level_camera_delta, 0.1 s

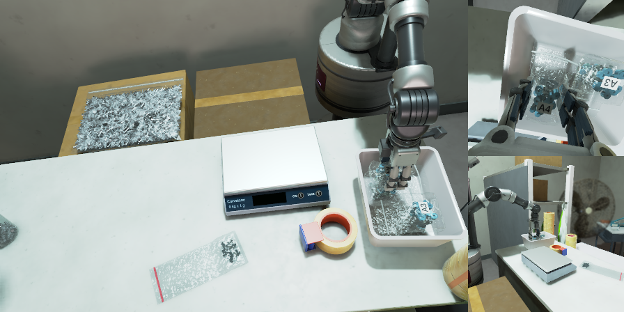R 311 799 473, 7 100 0, -5 1 -100, 56. Camera 899, -11 81 58, 99 14 0

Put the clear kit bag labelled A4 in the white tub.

R499513500500500500498
